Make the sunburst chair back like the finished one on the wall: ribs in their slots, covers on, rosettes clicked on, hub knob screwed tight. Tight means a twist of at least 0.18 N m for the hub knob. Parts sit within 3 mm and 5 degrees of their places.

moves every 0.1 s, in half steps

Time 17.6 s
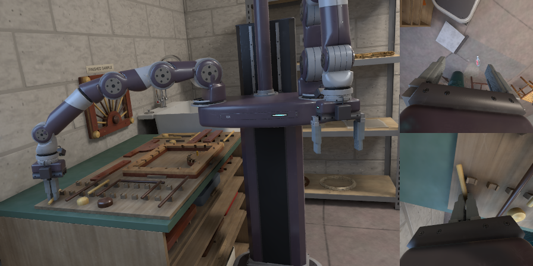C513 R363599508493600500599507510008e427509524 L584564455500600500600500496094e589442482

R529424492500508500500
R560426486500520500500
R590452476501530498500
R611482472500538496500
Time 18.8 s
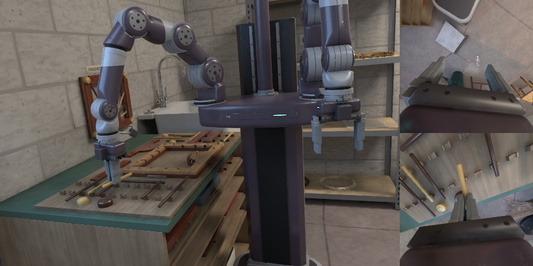C513 R427585491495600503579506439008e454465507 L584564455500600500600500496094e589442482

R619498468499542497500
R619498467499542497500
R619498467499540497500
R621498469499540497500
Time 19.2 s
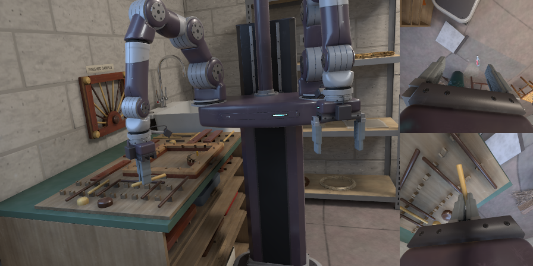C513 R453584483497600504557505418008e468461499 L584564455500600500600500496094e589442482

R618498470496540498500
R621498469496542498500
R621498469499540497500
R619498468499540497500
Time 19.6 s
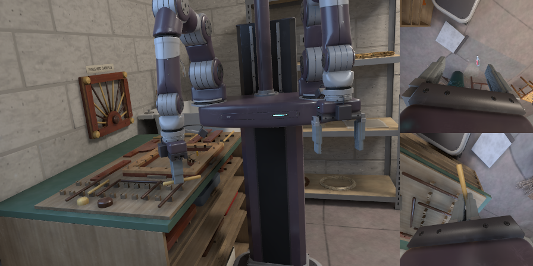C513 R479584477498600503529504405008e486460492 L584564455500600500600500496094e589442482

R619498467497542497500
R619500467497540497500
R619500467496540498500
R619498468496540498500
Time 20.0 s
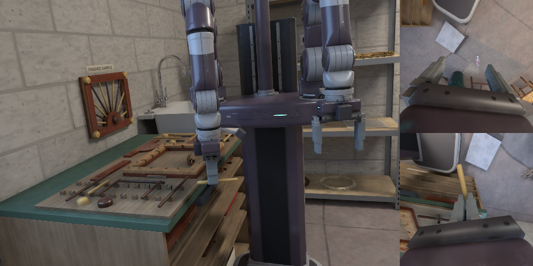C513 R504584469499600502499502400008e505460489 L584564455500600500600500496094e589442482

R621498467499542497500
R619498468499542497500
R619498467498540499500
R614498469498538499500
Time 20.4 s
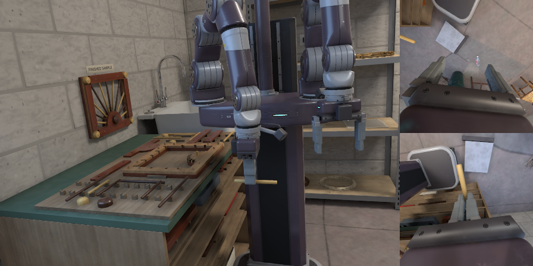C513 R531583462499600501468501405008e522463488 L585564455500600500600500496094e589442482

R605498471497536497500
R592498475497532497500
R570498481498526499500
R548498487498518499500
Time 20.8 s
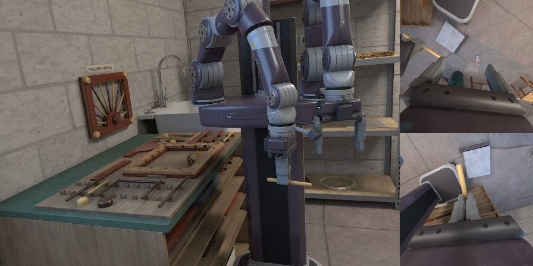C513 R550583457499600500447500415008e533467488 L585564455500600500600500496094e589442482

R526498495
hold
hold
hold
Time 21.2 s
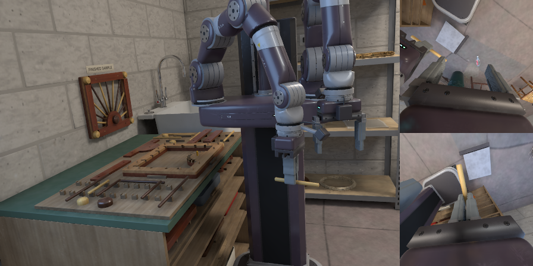C513 R554583456500600500444500417008e535467488 L585564455500600500600500496094e589442482

hold
hold
R497500501
hold
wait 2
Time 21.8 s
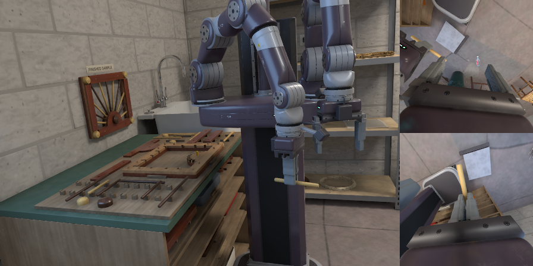C513 R553583456500600500444500417008e535468488 L585564455500600500600500496094e589442482

B500504500
B500517500
B500532500
R507500499 B500541500
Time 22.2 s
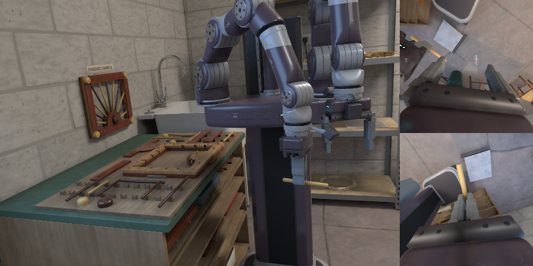C513 R561583453500600499444500417008e542467486 L592564452500600500600500496094e595442479

B500541500
B500531500
B500514500
B500502497
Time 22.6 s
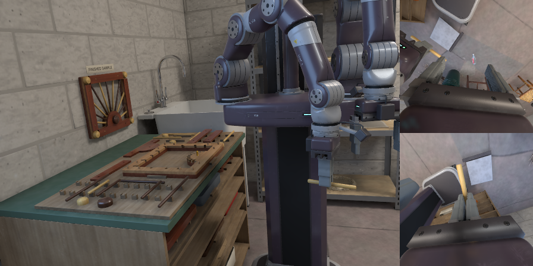C513 R573584448499600500444499417008e554467481 L605564448499600500600501496094e608442475

B499498491
B499499484
B498500477
B497501471
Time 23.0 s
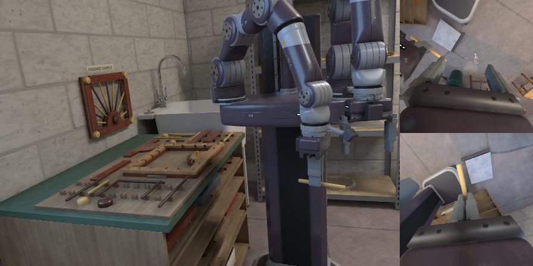C513 R567583450500600500439500421008e551468483 L599564447499600500600501490094e605442474

B496501465
B496500458
B496500451
B495501447
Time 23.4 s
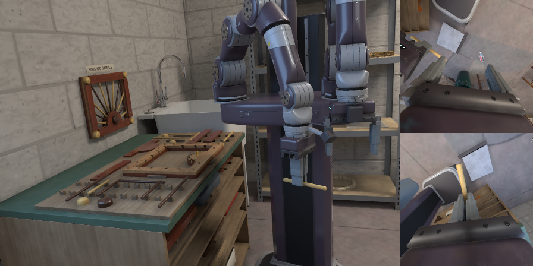C513 R556583453500600500429500430008e546467488 L587564446500600500597500477094e597442472

B494501442
B494500438
B494501432
R498498504 B494501430
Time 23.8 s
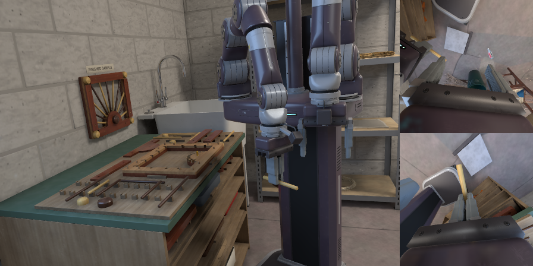C513 R542583460500600500416500445008e539467496 L571564448500600500591500458094e586442471

B493501425
B493501423
B493501422
B492501420
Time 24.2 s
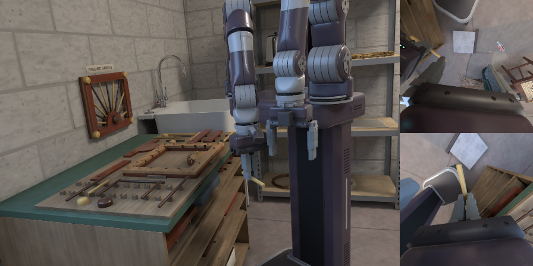C513 R527583472500600500406500467008e532467508 L551564453500600500578500437094e572442472

B492501418
B492501417
B492501417
B492501418
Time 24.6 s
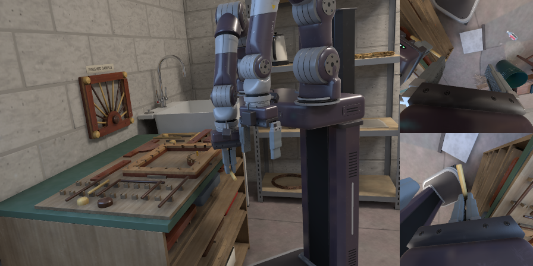C513 R514583489500600500400500492008e528467522 L533564465500600500559500420094e558442477

B493501420
B493501422
B493501424
B493501427
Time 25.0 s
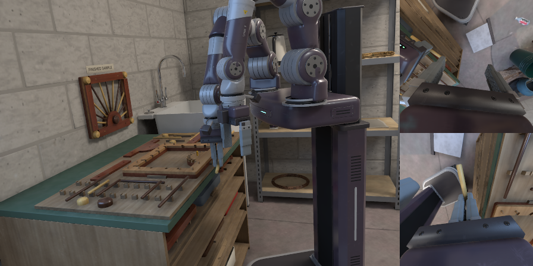C513 R506583508500600500401500516008e528467536 L519564479500600500538500408094e546442485

B494501430
B494500435
B494500440
B495501444
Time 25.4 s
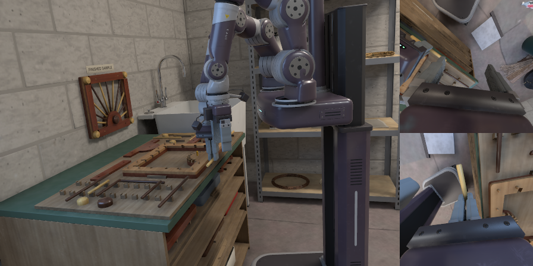C513 R503583524500600500406500535008e530467548 L510564493500600500519500402094e538442495

B495501449
B496500455
B496500460
B497500467
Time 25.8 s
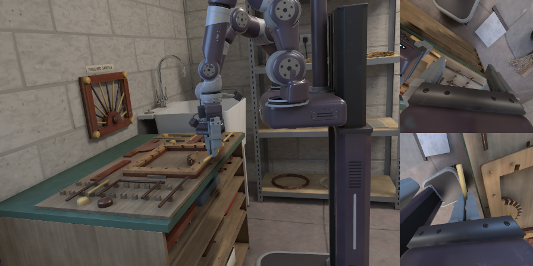C513 R503583535500600500412500548008e533467556 L506564504500600500506500400094e533442502

B497500473
B498500479
B499501486
B500501493
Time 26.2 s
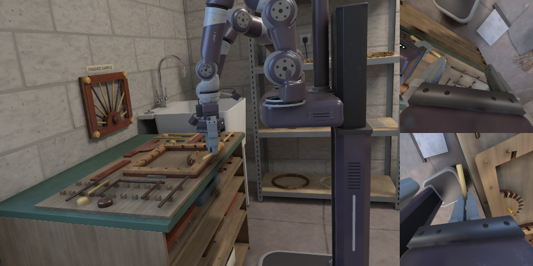C513 R504583540500600500415500553008e535467559 L504564508500600500500500400094e531442505

B505500498
B517499501
B532500501
B545500500
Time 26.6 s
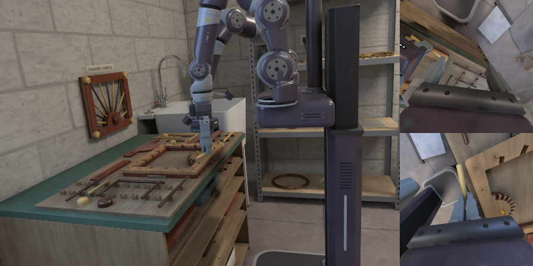C513 R495583542499600500415499553008e528467561 L496564511499600501500501400094e524442508

B551500499
B549500499
B540500500
B525500500
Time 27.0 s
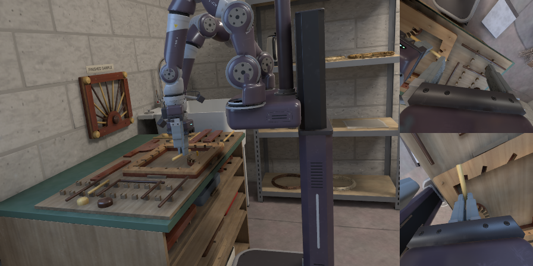C513 R474584549500600500415500553008e508467568 L475565517500600500500500400094e504442514

B509500500
hold
hold
hold
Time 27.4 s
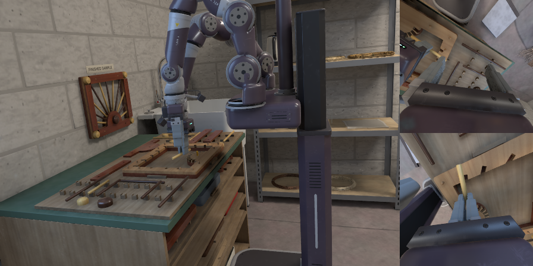C513 R476583548499600500415499553008e507467568 L476564517499600501500501400094e502442514

hold
hold
hold
R504498500500500500500
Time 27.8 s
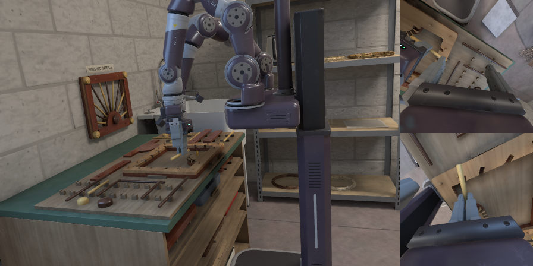C513 R475583549500600500415500553008e506467568 L475564517500600500500500400094e502442514

hold
hold
R510514508500502500500
R516528513500504500500
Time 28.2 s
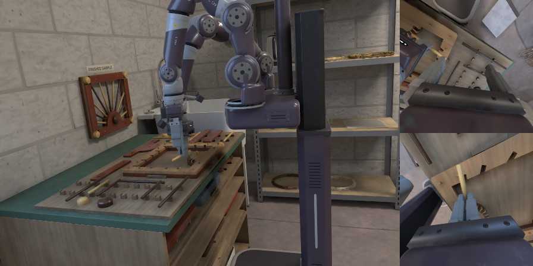C513 R476586549500600500416500554008e506468568 L475564517500600500500500400094e502442514

R515526510
R511516509500502500500
R509508506
hold
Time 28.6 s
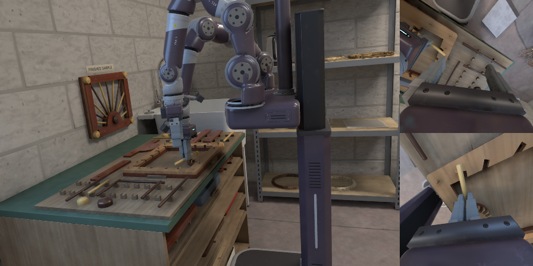C513 R478589551500600500416500555008e505471568 L475564517500600500500500400094e502442514

hold
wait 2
R505510513497502501500
R510524523497504503500
R509526521499504502500
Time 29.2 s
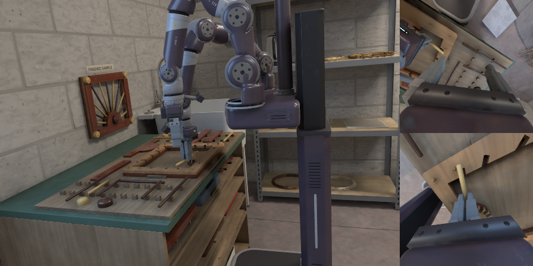C513 R478592553500600499417500556008e504472569 L475564517500600500500500400094e502442514

R506522511
R504520506
R501518503499500502500
R502512501
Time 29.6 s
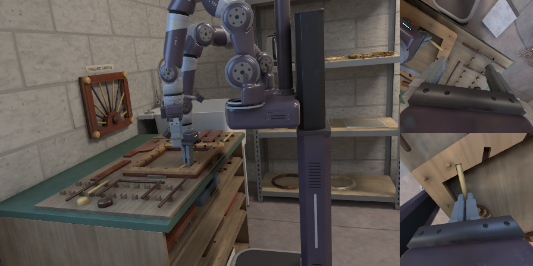C513 R479597555499600499418500557008e502476569 L475564517500600500500500400094e502442514

hold
hold
R502500501500500500510
R502494501500500500509 L500498496
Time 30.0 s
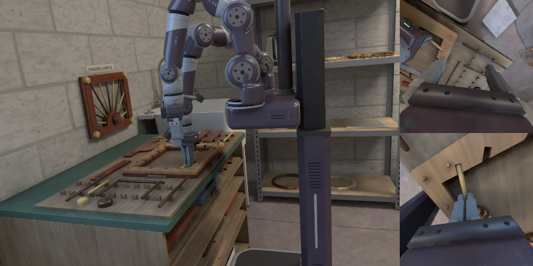C513 R479597555499600500418500557017e502476568 L475564517500600500500500400094e502442514

R502468501 L492504471
R506440507 L483508441
R521436539500498500500 L476512417
R539450574500494500504 L473514407
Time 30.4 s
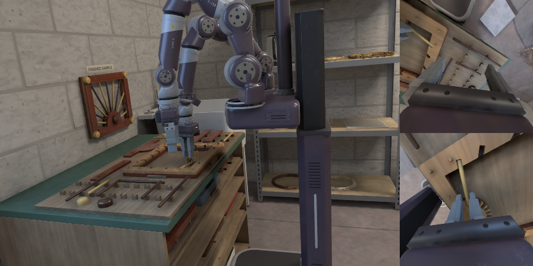C513 R481587558499600499417499556017e506467572 L471566505500600501500501400094e498444508

R550472600500492500500 L479510424
R555490613501492498500 L488506450496500500500
R558498618501492498500 L495502474
R560500617501490498500
